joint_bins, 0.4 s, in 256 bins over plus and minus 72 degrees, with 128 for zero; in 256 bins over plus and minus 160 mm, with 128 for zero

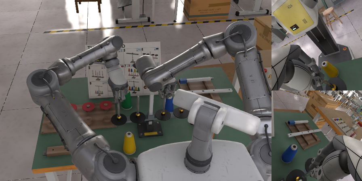R joints 121 33 -99 114 103 -96 160, 553 -23 223, 0 0 -100, 44 -90 0, 0, tips 18 45 134, 25 55 135, 7 63 137, -11 46 61. L joints 93 57 -73 93 140 -101 -97, 559 188 222, 0 0 -100, 92 38 0, 0, tips 19 -49 132, 26 -58 136, 6 -55 133, -11 -47 61. Torso joints 560. Base. Camera -358 210 1028, 76 -9 -64, -12 -99 -1

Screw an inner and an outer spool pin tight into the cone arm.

128 129 128 129 126 129 128 1 128 122 129 128 130 129 128 135 131 128 128 128 128 128 128 128 128 129 129 49 125 144 130 130 113 130 128 117 129 128 130 134 128 128 128 128
